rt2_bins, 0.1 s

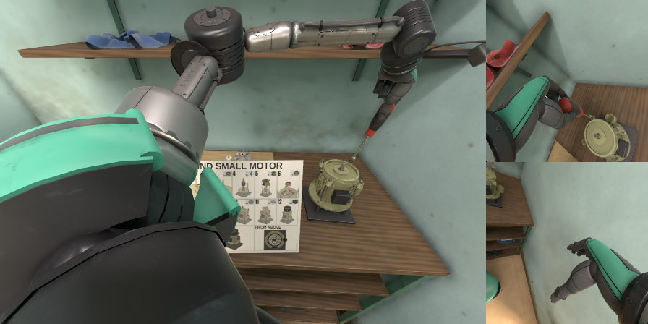R 258 -376 481, 0 0 -100, 99 14 0, 96, tips 15 -12 123, 21 106 124, 4 106 125, -13 107 122, -28 104 102. L 614 238 390, 11 5 -99, -98 -15 -12, 14, tips 14 -26 124, 15 -66 125, 7 -45 63, -10 -43 56, -22 -42 51. Base. Head 57 39. Camera 49 72 585, 42 65 -63, 84 -55 0

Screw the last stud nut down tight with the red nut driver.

0 128 128 128 128 128 128 0 128 128 128 128 128 128 128 128 128 128 128 128 128 128 128 128 129 128 132 134 92 255 128 128 128 128 128 128 128 128 128 128 128 128 128 128 128 128 128 128 128 128
